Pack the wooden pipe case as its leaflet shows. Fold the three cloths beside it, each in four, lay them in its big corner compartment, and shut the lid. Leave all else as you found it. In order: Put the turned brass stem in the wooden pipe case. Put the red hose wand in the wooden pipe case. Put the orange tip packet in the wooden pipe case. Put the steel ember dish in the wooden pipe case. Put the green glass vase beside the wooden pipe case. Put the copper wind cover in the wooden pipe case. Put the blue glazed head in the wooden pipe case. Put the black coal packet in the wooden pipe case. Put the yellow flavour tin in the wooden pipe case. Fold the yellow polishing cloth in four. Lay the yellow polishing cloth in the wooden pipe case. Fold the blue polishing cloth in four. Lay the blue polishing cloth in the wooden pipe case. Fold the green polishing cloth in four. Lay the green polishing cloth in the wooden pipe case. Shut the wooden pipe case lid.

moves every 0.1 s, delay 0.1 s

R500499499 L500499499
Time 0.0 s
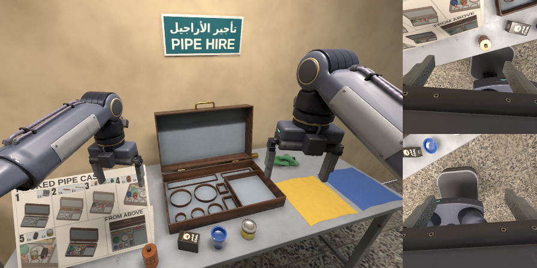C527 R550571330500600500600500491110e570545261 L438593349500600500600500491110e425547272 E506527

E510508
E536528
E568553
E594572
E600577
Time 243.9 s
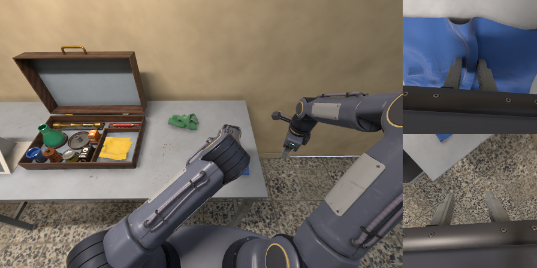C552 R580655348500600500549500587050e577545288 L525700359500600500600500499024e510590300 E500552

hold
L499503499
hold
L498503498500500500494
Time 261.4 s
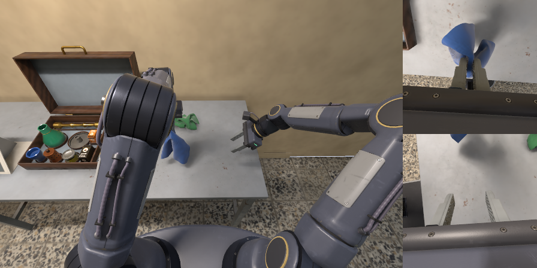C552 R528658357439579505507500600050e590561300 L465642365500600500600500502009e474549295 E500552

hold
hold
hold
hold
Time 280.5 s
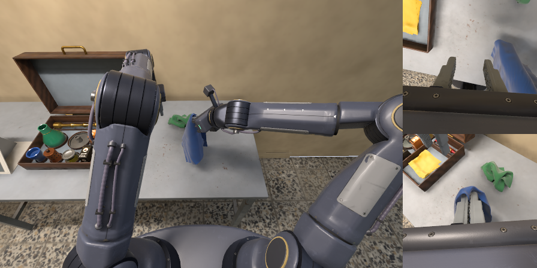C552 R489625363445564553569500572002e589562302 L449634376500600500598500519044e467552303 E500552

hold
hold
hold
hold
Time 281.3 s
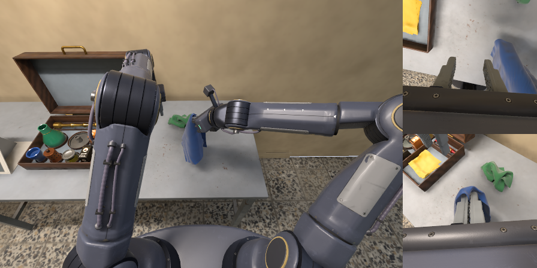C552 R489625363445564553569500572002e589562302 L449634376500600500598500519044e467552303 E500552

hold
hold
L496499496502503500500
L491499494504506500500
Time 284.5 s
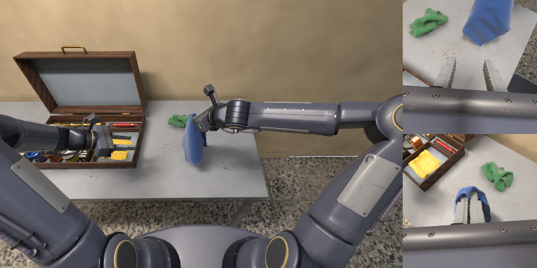C552 R489625363445564553569500572002e590562303 L431642348569561539548501413044e412544282 E500552

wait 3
L501500499
hold
hold
L501499499
hold
hold
Re494492497
Re490486494
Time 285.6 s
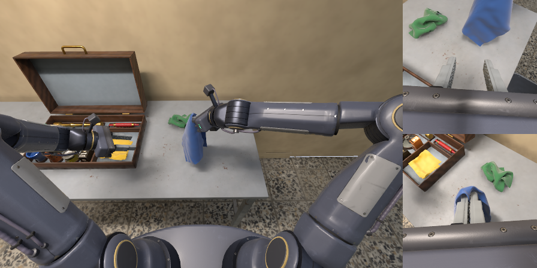C552 R489625363445564553569500572002e590562303 L431642348569561539549500413044e412544282 E500552

R499498499500500500500e489485493
R495491505502500503500e491492497
R488480514506499507500
R483473518509497510500
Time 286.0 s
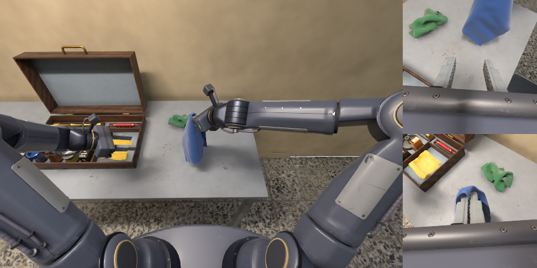C552 R488624364444563554570501572002e586557300 L431642348569561539549500413044e412544282 E500552

R481470517510496510500
R482470514509496510500
R483470512508495509500
R484471509507494509500
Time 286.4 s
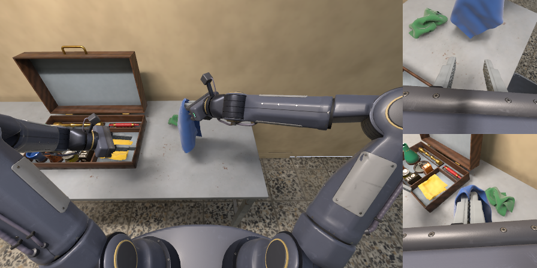C552 R481613371434548558566501575002e585559303 L431642348569561539549500413044e412544282 E500552

R484472505507493508500
R484474503507492507500
R484476501506491506500e481482493
R485477499505491505500e469468484
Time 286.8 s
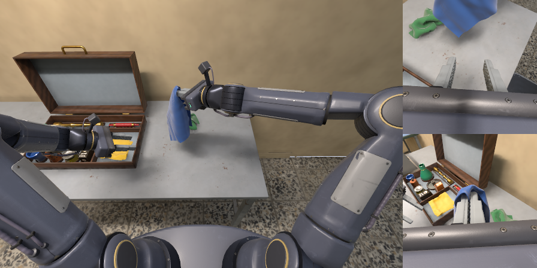C552 R474602374424535555559500581002e584560304 L431642348569561539549500413044e412544282 E500552

R486476496505491504500e469470483
R488478494505491503500
R489482493504490502500
R490486492502490500500
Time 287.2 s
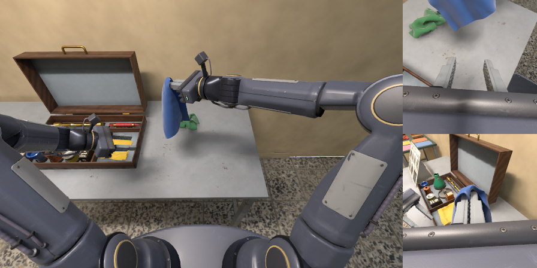C552 R467592374415526545546497589002e572549298 L431642348569561539549500413044e413544282 E500552

R491487490502489499500
R492488488502489498500
R494491489501490498500
R495493489501490496500
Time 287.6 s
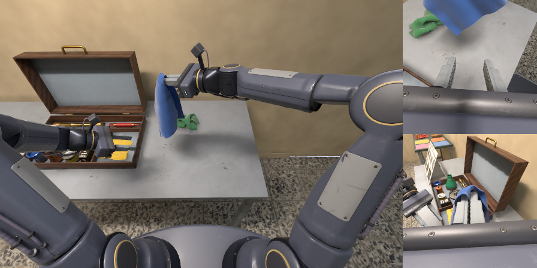C552 R464587370410526534534494594002e568546297 L431642348569561539549500413044e412544282 E500552

R497495488500490495500
R499496488500490494500
R501498488499491493500
R503499489499492492500
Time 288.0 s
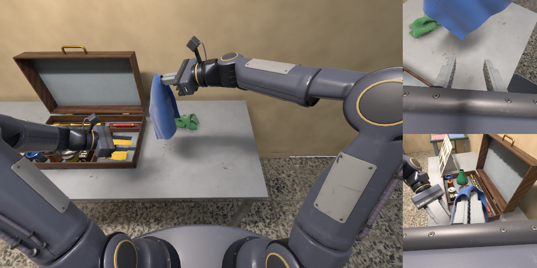C552 R462585366408532521520492598002e565545296 L431642348569561539549500413044e412544282 E500552

R505501489498493491500
R508502490498493489500
R510503491498494488500
R512503492498495488500
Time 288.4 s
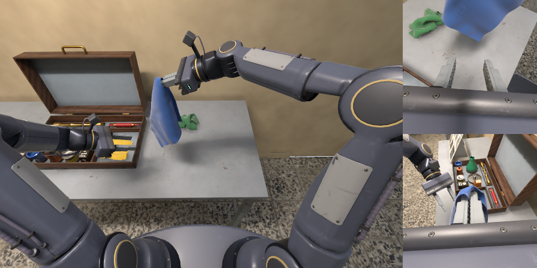C552 R464586362411544511508493599002e561543294 L431642348569561539549500413044e412544282 E500552

R513504492497496488500
R516504494497497487500
R518503495497498486500
R521503496497500485500
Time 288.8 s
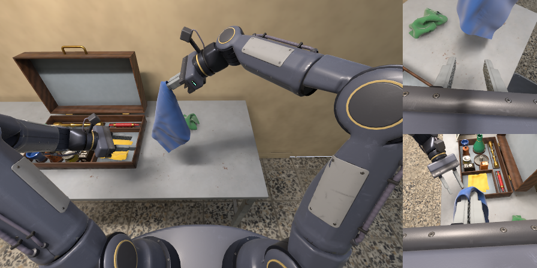C552 R469588360420559504502496600002e559541292 L431642348569561539549500413044e412544282 E500552

R522502496497501485500
R524501497497502485500
R526500498497503484500
R529499498497505483500
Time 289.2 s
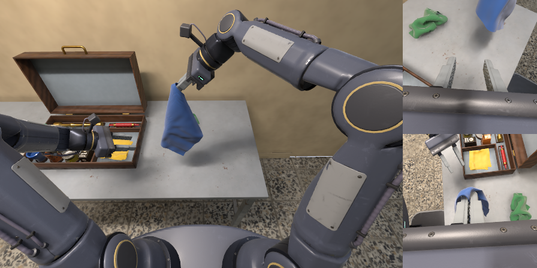C552 R479589359436577502503500600002e555539289 L431642348569561539549500413044e412544282 E500552

R530497499497506483500
R532495499498507484500
R533493499498508484500
R535491498498509483500
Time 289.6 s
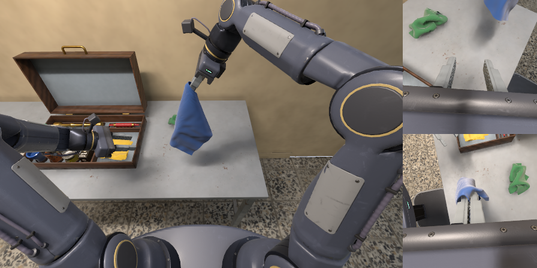C552 R489588359454588503510502599002e554538287 L431642348569561539549500413044e412544282 E500552

R535490498498510483500
R525491498499508488500
R512495499
hold
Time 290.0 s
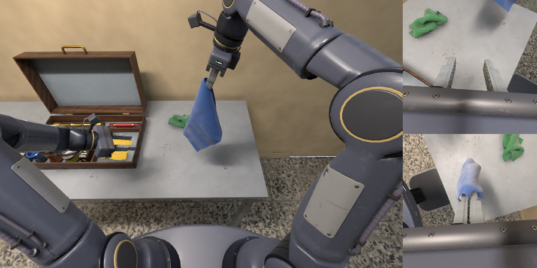C552 R502584359474596506524500597002e552537285 L431642348569561539549500413044e412544282 E500552

hold
hold
hold
hold
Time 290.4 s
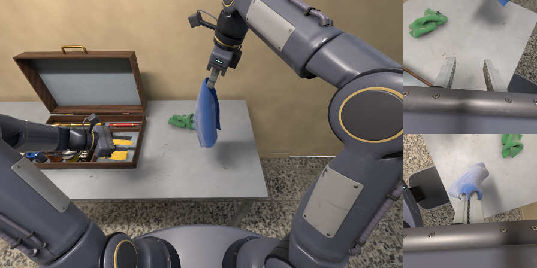C552 R503584359475597506524500597002e552537285 L431642348569561539549500413044e412544282 E500552

R502500498
hold
hold
hold
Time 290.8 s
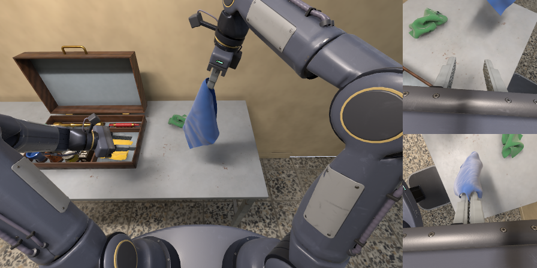C552 R503584359475597506524500597002e552537285 L431642348569561539549500413044e412544282 E500552

hold
hold
hold
hold
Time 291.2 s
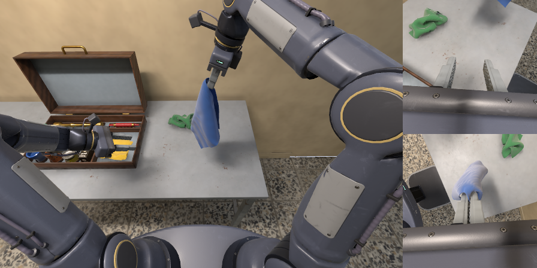C552 R503584359475597506524500597002e552537285 L431642348569561539549500413044e412544282 E500552

hold
hold
hold
hold
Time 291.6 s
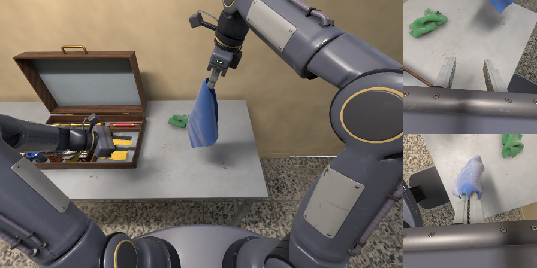C552 R503584359475597506524500597002e552537285 L431642348569561539549500413044e412544282 E500552

hold
hold
hold
hold
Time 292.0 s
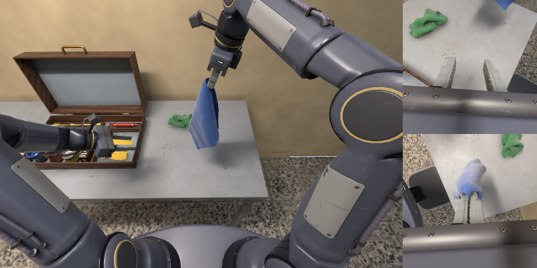C552 R503584359475597506524500597002e552537285 L431642348569561539549500413044e412544282 E500552

hold
hold
hold
hold
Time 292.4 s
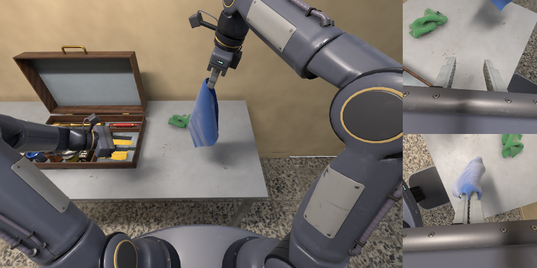C552 R503584359475597506524500597002e552537285 L431642348569561539549500413044e412544282 E500552

hold
hold
hold
hold
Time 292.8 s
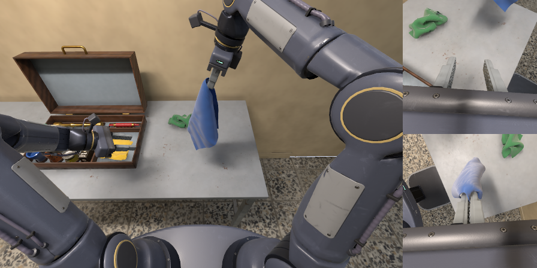C552 R503584359475597506524500597002e552537285 L431642348569561539549500413044e412544282 E500552

hold
hold
hold
hold
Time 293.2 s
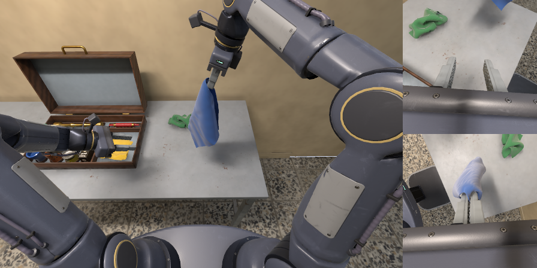C552 R503584359475597506524500597002e552537285 L431642348569561539549500413044e412544282 E500552

hold
hold
hold
hold
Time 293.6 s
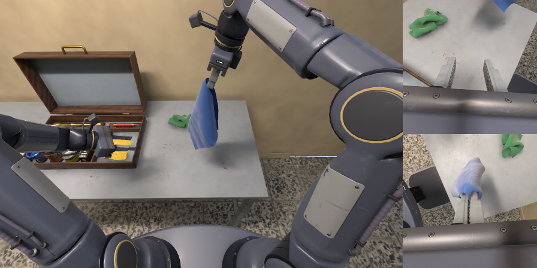C552 R503584359475597506524500597002e552537285 L431642348569561539549500413044e412544282 E500552

hold
hold
hold
hold
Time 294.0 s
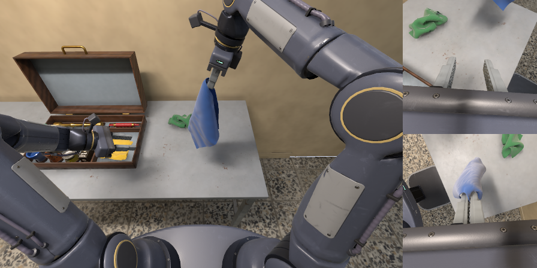C552 R503584359475597506524500597002e552537285 L431642348569561539549500413044e412544282 E500552

hold
hold
hold
hold
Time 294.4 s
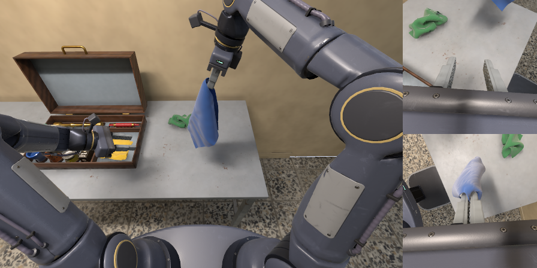C552 R503584359475597506524500597002e552537285 L431642348569561539549500413044e412544282 E500552

hold
hold
R501500500500503500500 L502499499
R501500500500506500500 L504499499500501500500
R501501501500509500500 L506500500
